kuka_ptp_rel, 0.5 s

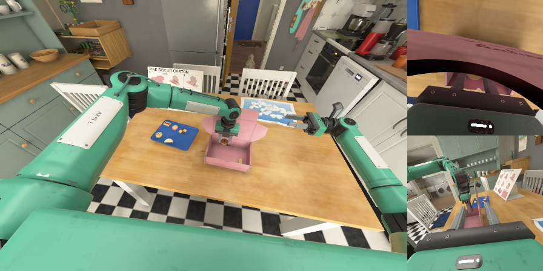R joints 33 50 -24 76 143 -78 99, 631 -333 265, 13 99 0, 99 -13 -6, 45. L joints 92 5 -112 79 96 -70 65, 598 -54 121, -1 1 -100, -12 -99 -1, 38. Torso joints 656. Base. Head 6 49. Camera 134 6 684, 65 7 -75, 11 -99 0

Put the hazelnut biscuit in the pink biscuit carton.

R: PTP_REL {A1 0.09, A2 -0.01, A3 0.26, A4 0.39, A5 -0.23, A6 0.15, A7 0.54}
L: PTP_REL {A1 -3.02, A2 -11.93, A3 0.77, A4 -12.64, A5 1.12, A6 -0.91, A7 -0.18}
L: GRIP(36.0)
SET_torso({t1 -3.1})
